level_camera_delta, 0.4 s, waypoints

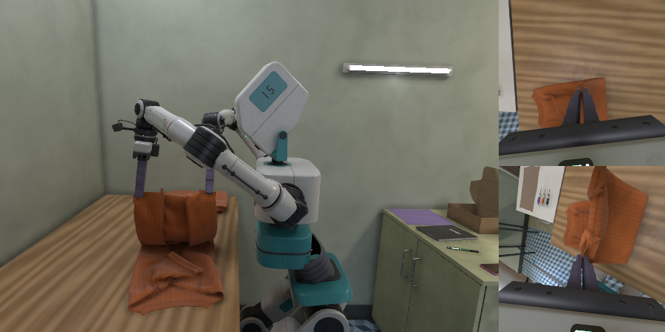R -124 283 1007, 2 85 -52, -18 52 84, 4. L -338 282 959, -13 99 -3, -21 0 98, 8. Base. Camera 518, 1 19 98, 100 -3 0

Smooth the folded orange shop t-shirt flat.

R492500523500509499501 L490500541499509501499 B500500540
